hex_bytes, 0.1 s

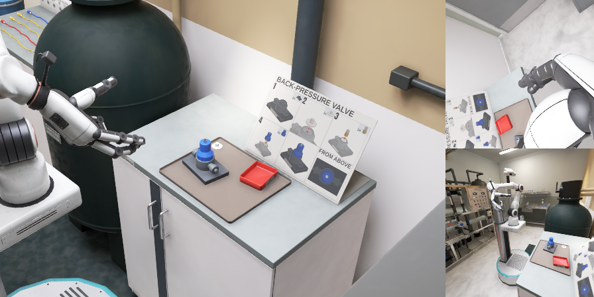R -230 718 1129, 65 26 71, 41 67 -62, 136, tips 21 -16 175, 34 148 177, 9 149 178, -14 57 94, -30 55 85. Camera 2055, 1 59 81, 100 -2 0

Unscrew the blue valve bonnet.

7E87F788784377E88B000800800800800800800800800800800800800800800800
